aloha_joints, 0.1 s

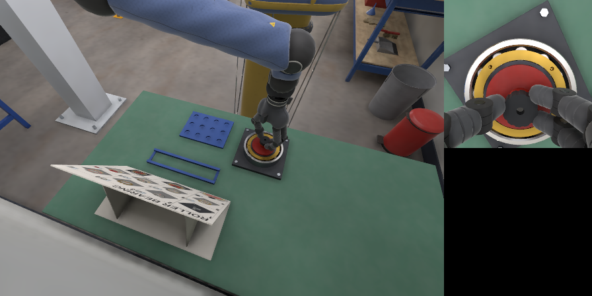R joints 79 29 -104 116 -77 -18 131, 576 -67 93, 0 0 -100, 70 71 0, 25, tips 0 -24 176, 15 21 176, -15 26 178. Torso joints 908. Base. Camera 1048 -172 707, -56 -6 -83, -11 99 0
[1.373, 0.507, -1.816, 2.031, -1.345, -0.312, 2.291, 0.16, 0.000, -0.024, 0.176, 0.015, 0.021, 0.176, -0.015, 0.026, 0.178, 0.908, 0.000, 0.000, 0.000]

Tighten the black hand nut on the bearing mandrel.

[1.366, 0.515, -1.806, 2.032, -1.348, -0.321, 2.388, 0.07, 0.000, -0.001, 0.166, 0.015, 0.010, 0.172, -0.015, 0.006, 0.171, 0.908, 0.000, 0.000, 0.000]
